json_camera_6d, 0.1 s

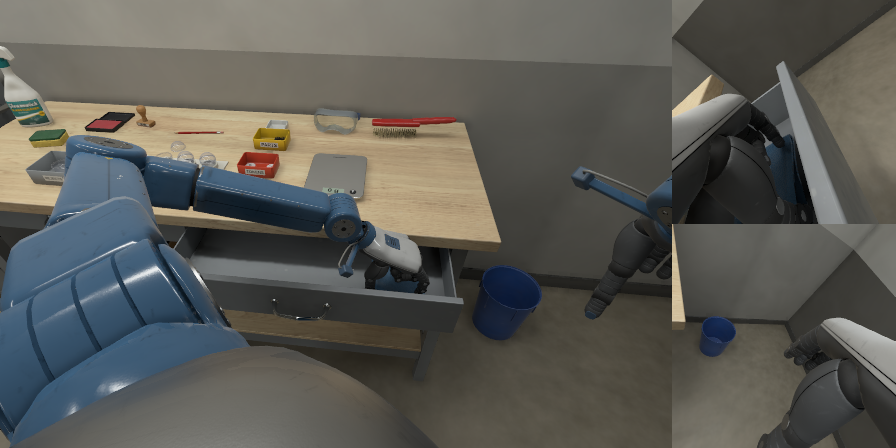R 457 93 585, 0 75 66, 79 -41 46, 136, tips 21 -16 175, 30 148 177, 6 149 178, -18 150 173, -40 147 146. L 152 170 915, 7 72 69, -100 5 5, 63, tips 23 -8 176, 22 -122 177, 9 -62 106, -14 -57 94, -30 -56 85. Camera 1498, 0 -75 -67
{"right": {"position": [0.457, 0.093, 0.585], "rotation": [-0.616, -0.522, 0.590, 0.788, -0.409, 0.460], "gripper": 0.136, "thumb": [0.021, -0.016, 0.175], "index": [0.030, 0.148, 0.177], "middle": [0.006, 0.149, 0.178], "ring": [-0.018, 0.150, 0.173], "little": [-0.040, 0.147, 0.146]}, "left": {"position": [0.152, 0.170, 0.915], "rotation": [-0.004, 0.697, -0.717, -0.997, 0.048, 0.052], "gripper": 0.063, "thumb": [0.023, -0.008, 0.176], "index": [0.022, -0.122, 0.177], "middle": [0.009, -0.062, 0.106], "ring": [-0.014, -0.057, 0.094], "little": [-0.030, -0.056, 0.085]}}

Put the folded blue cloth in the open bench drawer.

{"right": {"position": [0.457, 0.093, 0.585], "rotation": [-0.615, -0.522, 0.591, 0.788, -0.409, 0.460], "gripper": 0.136, "thumb": [0.021, -0.015, 0.175], "index": [0.030, 0.148, 0.177], "middle": [0.006, 0.149, 0.178], "ring": [-0.018, 0.150, 0.173], "little": [-0.040, 0.147, 0.146]}, "left": {"position": [0.149, 0.153, 0.901], "rotation": [-0.013, 0.696, -0.718, -0.997, 0.043, 0.059], "gripper": 0.063, "thumb": [0.022, -0.011, 0.177], "index": [0.022, -0.121, 0.178], "middle": [0.008, -0.062, 0.105], "ring": [-0.015, -0.057, 0.094], "little": [-0.030, -0.056, 0.085]}}
